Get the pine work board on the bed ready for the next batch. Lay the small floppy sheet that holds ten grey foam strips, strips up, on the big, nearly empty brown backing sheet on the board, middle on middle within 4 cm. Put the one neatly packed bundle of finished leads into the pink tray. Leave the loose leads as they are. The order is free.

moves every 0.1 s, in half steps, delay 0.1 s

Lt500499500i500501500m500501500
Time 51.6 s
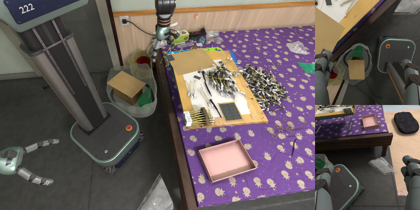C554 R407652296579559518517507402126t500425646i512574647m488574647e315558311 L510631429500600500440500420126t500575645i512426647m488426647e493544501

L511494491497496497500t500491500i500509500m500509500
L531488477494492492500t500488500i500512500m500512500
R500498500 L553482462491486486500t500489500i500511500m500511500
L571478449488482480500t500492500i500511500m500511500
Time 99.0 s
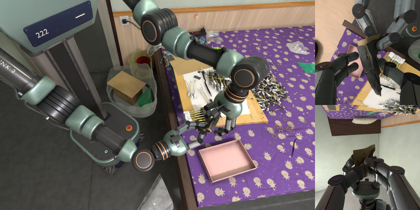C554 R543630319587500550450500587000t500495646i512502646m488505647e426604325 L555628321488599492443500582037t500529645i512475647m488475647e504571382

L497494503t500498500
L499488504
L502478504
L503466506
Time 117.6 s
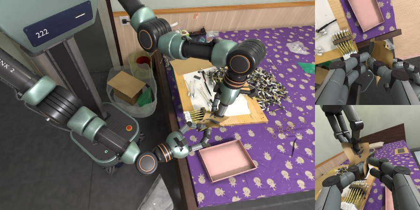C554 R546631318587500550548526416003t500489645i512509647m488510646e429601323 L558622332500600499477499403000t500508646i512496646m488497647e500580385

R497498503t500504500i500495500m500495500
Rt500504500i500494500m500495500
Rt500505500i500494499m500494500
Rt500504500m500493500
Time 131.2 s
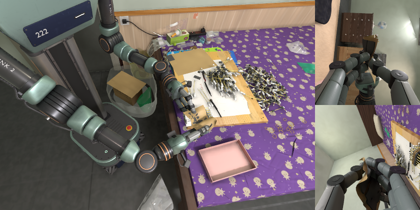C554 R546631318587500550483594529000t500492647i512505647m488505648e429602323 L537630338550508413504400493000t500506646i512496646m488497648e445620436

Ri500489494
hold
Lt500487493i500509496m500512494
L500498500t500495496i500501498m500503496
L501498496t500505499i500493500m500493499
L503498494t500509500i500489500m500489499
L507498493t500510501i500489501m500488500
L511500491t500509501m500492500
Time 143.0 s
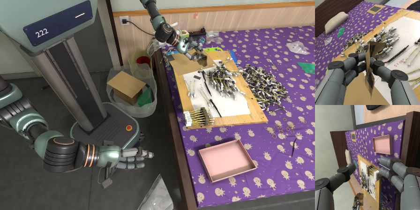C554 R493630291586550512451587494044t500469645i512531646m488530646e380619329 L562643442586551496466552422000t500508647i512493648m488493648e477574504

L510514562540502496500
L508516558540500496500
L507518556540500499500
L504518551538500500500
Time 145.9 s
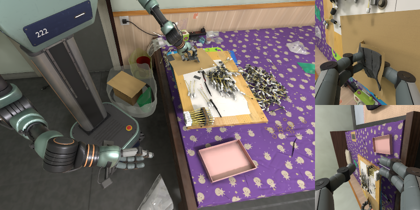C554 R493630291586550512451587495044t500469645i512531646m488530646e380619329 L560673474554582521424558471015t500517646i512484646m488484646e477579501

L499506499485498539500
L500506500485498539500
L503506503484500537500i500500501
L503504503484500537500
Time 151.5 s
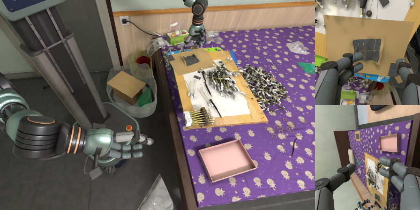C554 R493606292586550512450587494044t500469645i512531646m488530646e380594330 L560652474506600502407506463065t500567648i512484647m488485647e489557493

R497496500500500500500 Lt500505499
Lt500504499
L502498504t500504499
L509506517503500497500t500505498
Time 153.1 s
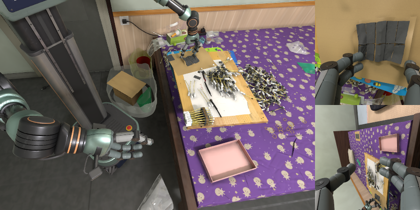C554 R493605292586550512450587494044t500469645i512531646m488530646e380594329 L561674488516599506408517464079t500580643i512484647m488485647e487570482

L494500500
Lt500501500
Lt500503499
Lt500502499
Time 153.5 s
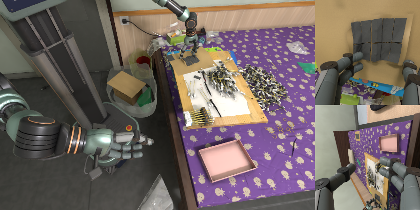C554 R493605292586550512450587494044t500469645i512531646m488530646e380594329 L560675488516599506408517464078t500579644i512484647m488485647e487570482

hold
Lt500501500
Lt500500499
Lt500493502i500483501m500484500
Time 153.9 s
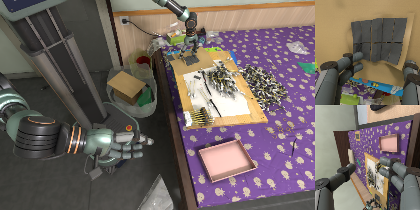C554 R494605292586550512450587494044t500469645i512531646m488530646e380594329 L560675488516599506408517464079t500581644i512484647m488485647e487570482

L497490500501506499500t500476502i500462501m500465501
L496482499501514496500t500487501i500459501m500460501
L496472496501522493500t500500499i500466498m500464498
L494466494500526492500t500508499i500478497m500475497
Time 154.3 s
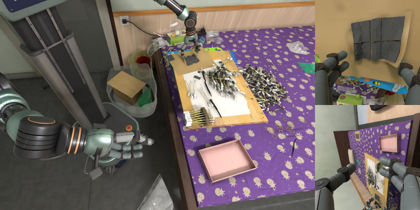C554 R494605292586550512450587494044t500469645i512531646m488530646e380594329 L560672488519598506406520472104t500566646i512443648m488445649e484568486

L494460489500532492500
L494458483498536490500i500494499
L497456475494536489500
L496454466491536489500t500499500
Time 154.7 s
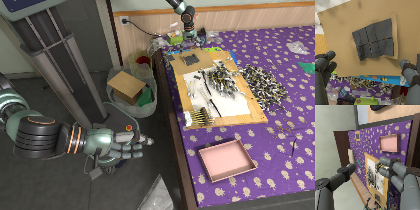C554 R493605292586550512450587494044t500469645i512531646m488530646e380594329 L560665485525597500404525492123t500571645i512432646m488431647e482562493

L497456453490534488500
L497458442486532486500
L498462429480526484500
L499466419474518481500
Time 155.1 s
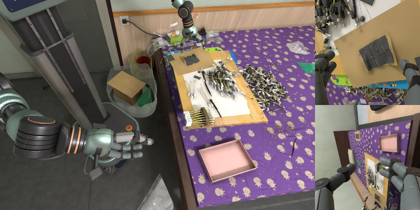C554 R494605292586550512450587494044t500469645i512531646m488530646e380594329 L560656472534592483408536514122t500570645i512431646m488431647e483549501

L499474414470510482500
L498480415467502482500
L497486419466494484500
L495488424466488484500
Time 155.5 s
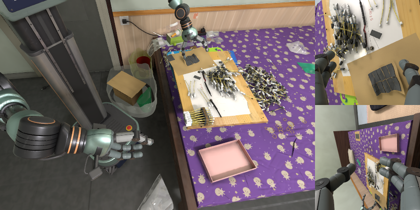C554 R494605292586550512450587494044t500469645i512531646m488530646e380594329 L560652456543583464413549508122t500570645i512431646m488431647e481550501

L495492429467484485500
L496494432469482489500
L494496434469480489500
L494496436470480491500
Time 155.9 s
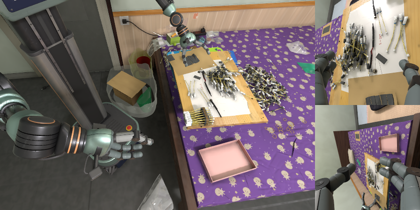C554 R493605292586550512450587494044t500469645i512531646m488530646e380594329 L560650442555569452418556486122t500570645i512431646m488431647e474559499

L491498437469476492500
L493496438470476494500
L491498437472474495500
L491498439473476496500
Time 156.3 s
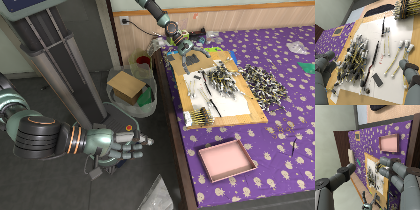C554 R493605292586550512450587494044t500469645i512531646m488530646e380594329 L560650427568553450427554458122t500570645i512431646m488431646e464573489

L491500437472474498500
L493500438473474499500
L491502437473472502500
L491502434473472505500
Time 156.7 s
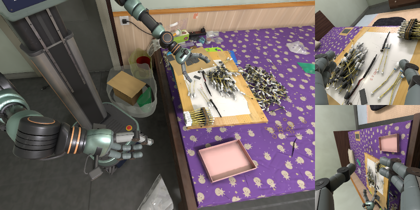C554 R493605292586550512450587494044t500469645i512531646m488530646e380594329 L559651414578543454438543435122t500570645i512431646m488431646e456583477

L490502435476472508500
L488504434476472508500
L488504428478472509500
L488506428479472510500
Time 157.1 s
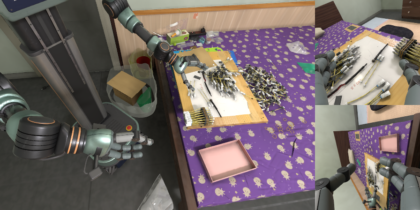C554 R493605291586550512450587495044t500469645i512531646m488530646e380594329 L557652402583541462449529419122t500570645i512431646m488431646e451589465

L488508422478472515500
L485510423481472517500
L485510417482474522500
L484512416485476524500
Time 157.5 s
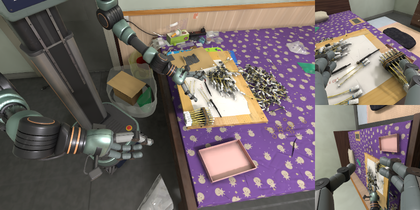C554 R493605291586550512450587495044t500469645i512531646m488530646e380594329 L555654386585545474465512407122t500570645i512431646m488431646e447594447

L484514418489480526500
L483518425494484527500
L486518437496488527500
L488514452499494524500
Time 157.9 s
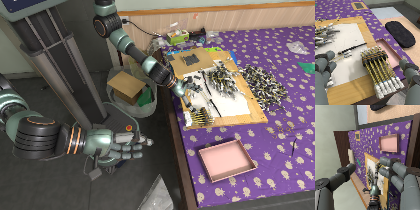C554 R493605291586550512450587495044t500469645i512531646m488530646e380594329 L552658368578561482478499402122t500570645i512431646m488431646e449594426

L492508473500498514500
hold
hold
hold
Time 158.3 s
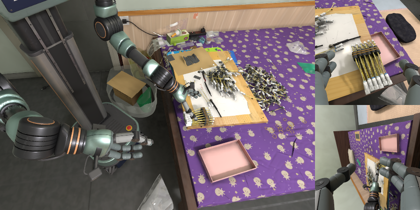C554 R493605291586550512450587495044t500469645i512531646m488530646e380594329 L551659364574565483479498402122t500570645i512431646m488431646e450594423

hold
hold
L500500503
hold
L500498503
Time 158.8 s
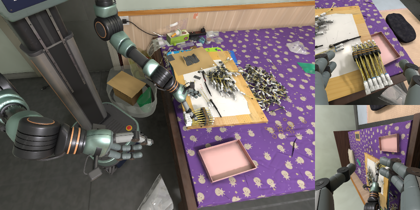C554 R493605291586550512450587495044t500469645i512531646m488530646e380594329 L551660365574565483479498402122t500570645i512431646m488431646e450594423

hold
hold
L503510497500494500500t500496500i500504500m500504500
L508526491500490500500t500494500i500506500m500505500
L515540484497484500500i500506500m500505500
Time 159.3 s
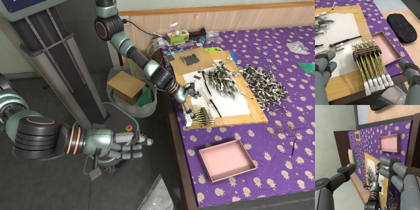C554 R493605291586550512450587495044t500469645i512531646m488530646e380594329 L552662364574565485483498402115t500567645i512435646m488435647e452594421

L518548484497480500500t500497500i500505500m500505500
L517548485499478499500t500498500m500504500
L514546488499478499500t500498500
L510536493499480499500t500499500i500501500m500501500
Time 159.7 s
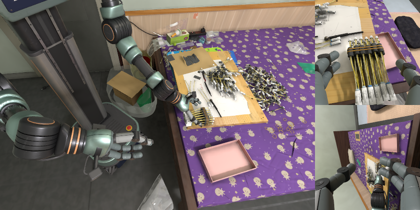C554 R493605291586550512450587495044t500469645i512531646m488530646e380594329 L555672361576564496497497400106t500563645i512439646m488439647e464590410

L507526498497484500500t500497501i500504501m500504501
Lt500499500i500501500m500501500
Lt500499500
Li500499500m500499500
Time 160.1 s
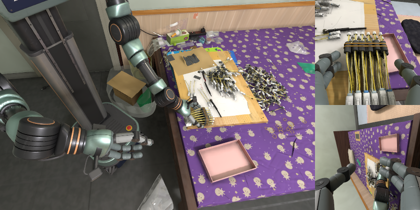C554 R493605291586550512450587495044t500469645i512531646m488530646e380594330 L557676361577564501504496400103t500561646i512441647m488441647e470587406

Li500499500m500499500
Lt500496500i500504500m500504500
Lt500488500i500512500m500511500
Li500512500m500511500
L499498501t500491500i500512500m500511500
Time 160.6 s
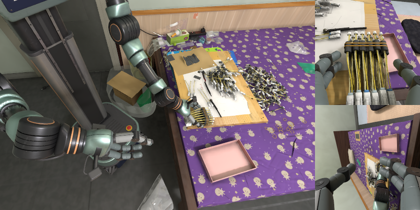C554 R493605291586550512450587495044t500469645i512531646m488530646e380594329 L556676361576564501504496400095t500557646i512445647m488445647e470587406

Lt500495500i500512500m500512500
Lt500496500i500505500m500510500
Lt500507500i500499500m500505500
Lt500501500i500502500m500501500
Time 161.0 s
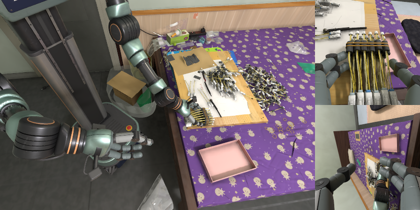C554 R493605291586550512450587495044t500469645i512531646m488530646e380594329 L556676361576564500504496400075t500549646i512455647m488459647e470587406

Lt500495500i500506500m500504500
Lt500485499i500512499m500509499
Lt500484499i500513499m500511499
Lt500485499i500514499m500511498
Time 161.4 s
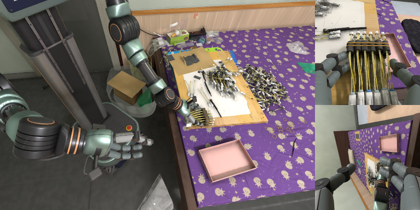C554 R493605291586550512450587495044t500469645i512531646m488530646e380594329 L556676361576565500504496400073t500549646i512456647m488462647e470587406

Li500515499m500512498
Li500514499
Lt500485499
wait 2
L501488501500504500500
L503474500500510500500
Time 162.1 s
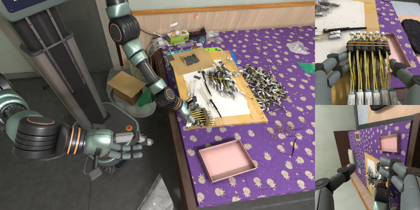C554 R493605291586550512450587495044t500469645i512531646m488530646e380594329 L557676361576565500504496400071t500548645i512457647m488462647e469588406

L510454498500520500500
L518440492500528500500
L531436479501528499500
L539444468501522499500
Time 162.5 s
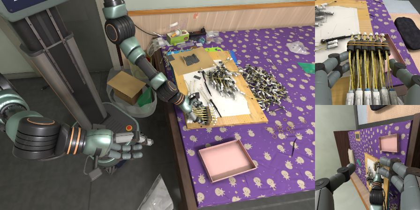C554 R493605291586550512450587495044t500469645i512531646m488530646e380594329 L559666359575565489489496401070t500548645i512459647m488462647e464591413

L547458456501516499500
L550466451499512499500
L548474452500508500500
L544478456500506500500
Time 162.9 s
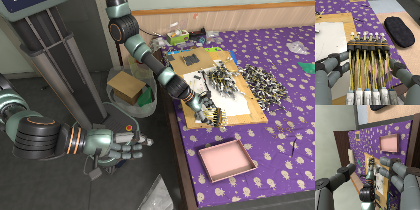C554 R493606291586550512450587495044t500469645i512531646m488530646e380594329 L569659350574564481479496402070t500548645i512459647m488462647e473588409

L536480465
L525486474500502500500
L512490487500502500500
hold
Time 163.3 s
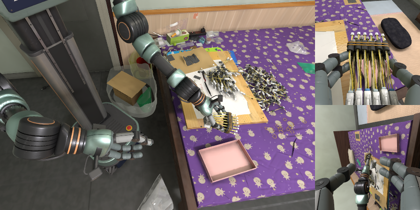C554 R493605291586550512450587495044t500469645i512531646m488530646e380594330 L576656343574564480476497403070t500548645i512459647m488462647e480583403

hold
hold
hold
hold
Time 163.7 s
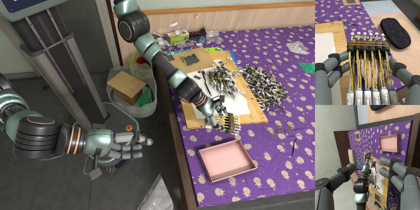C554 R493605291586550512450587495044t500469645i512531646m488530646e380594330 L576656343574564479476497403070t500548645i512459647m488462647e480583403

R499500501
R499504501e503506497 Le499508501
R499508501e503512497
R499514501e503516497 Le493522504
R499516501e501518499 Le493524504
R499520501e501522499 Le490528504
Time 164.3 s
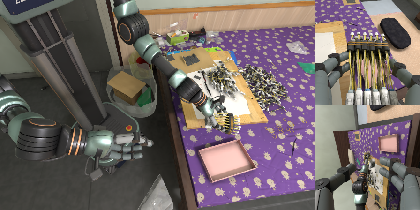C554 R493607291586550512450587495044t500469645i512531646m488530646e380596329 L576656343574564479476497403070t500548645i512459647m488462647e479586404

R499524501e501526499 Le490532504
R499528501e501530499 L499496501e489536506
R499532501e501534499 Le489540506
R499534501e501538499 Le489544503
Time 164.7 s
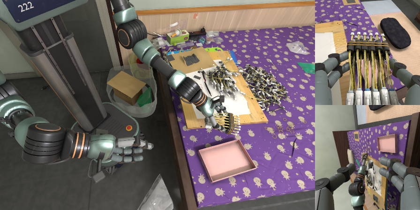C554 R493613291586550512450587495044t500469645i512531646m488530646e380602329 L576656343574564479476497403070t500548645i512459647m488462647e477592405

R499536501e501540499 Le489544503
R499540501e501542499 L499496501e490546502
R499540501e501542499 Le493546502
R499542501e501544499 Le493546502
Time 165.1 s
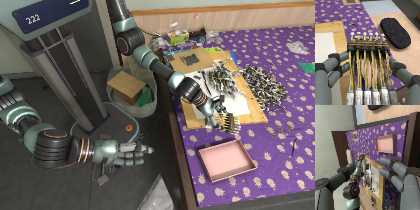C554 R493622291586550512450587495044t500469645i512531646m488530646e380612329 L576655343574564479476497403070t500548645i512459647m488462647e474604406

R499544501e503544500 Le494546500
R499546501e503544500 Le496544499
R499544501e501542501 Le497542497
R497546503e501542501 Le497542497
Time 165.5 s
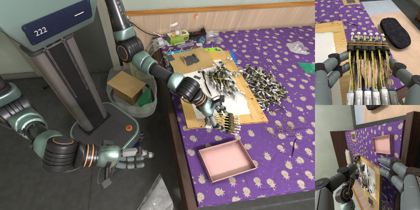C554 R493631291586550512450587494044t500469645i512531646m488530646e380619330 L576655343574564479476497403070t500548645i512459647m488462647e472612406

R499546501e500544500 Le498542496
R499544501e501544499 Le500542494
R499542501e501544499 Le500542494
R499540501e501544499 Le501542493
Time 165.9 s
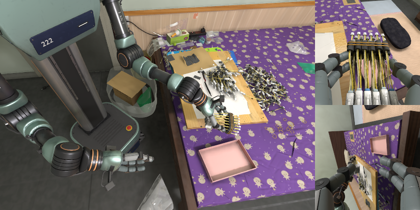C554 R493642291586550512451587495044t500469645i512531646m488530646e380630330 L576655343574564479476497403070t500548645i512459647m488462647e472623405

R499540501e503544497 Le501542493
R499534501e503542497 Le504540493
R499532501e503544497 L499498501e504540493
R499530501e503538497 Le504534493
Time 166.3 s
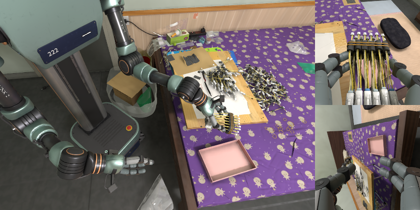C554 R493649291586550512450587495044t500469645i512531646m488530646e380637330 L576655343574564479476497403070t500548645i512459647m488462647e472629404

R499526501e503530497 Le504528493
R499522501e501524499 L499498501e504520496
R499518501e501520499 Le504518496
R499514501e501516499
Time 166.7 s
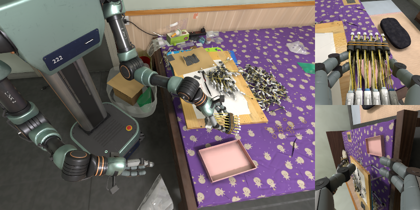C554 R493656291586550512450587495044t500469645i512531646m488530646e380645329 L576655343574564479476497403070t500548645i512459647m488462647e472636403

R499512501e501512499
Re501508499
R499502501
hold
